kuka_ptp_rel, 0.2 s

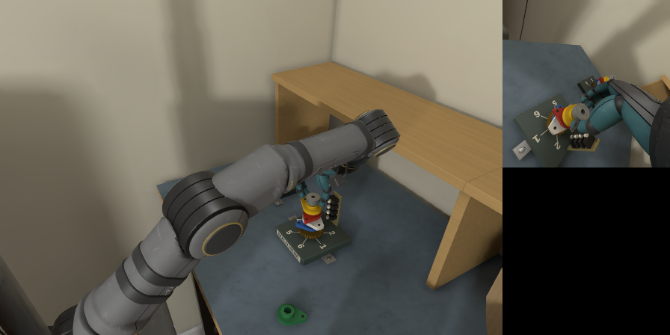R joints 9 39 21 57 24 90 -97, 520 121 124, 0 0 -100, -25 97 0, 36, tips 13 15 105, 20 63 105, 5 63 106. Torso joints 455. Base. Camera 166 -340 584, 35 76 -55, 89 -44 -4

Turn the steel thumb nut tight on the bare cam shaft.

PTP_REL {A1 -2.87, A2 6.08, A3 0.71, A4 -10.53, A5 -3.17, A6 8.52, A7 -5.04}
GRIP(28.2)
SET_thumb({thumb_x -0.2, thumb_y 4.9, thumb_z 0.0})
SET_index({index_x 0.1, index_y -4.7, index_z 0.0})
SET_middle({middle_x 0.0, middle_y -5.9, middle_z 0.0})
